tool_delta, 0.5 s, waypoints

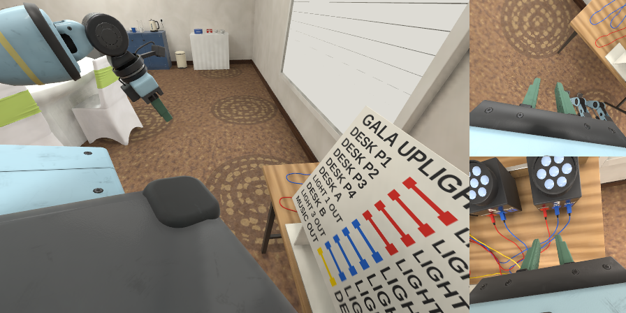R 560 382 -427, 32 95 6, 17 0 -99, 30. L -200 246 482, 27 94 21, 61 0 -79, 30. Base. Head 52 40. Camera 578, 0 64 77, 100 0 0

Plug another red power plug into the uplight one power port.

R500500500 L500500500 B500509487
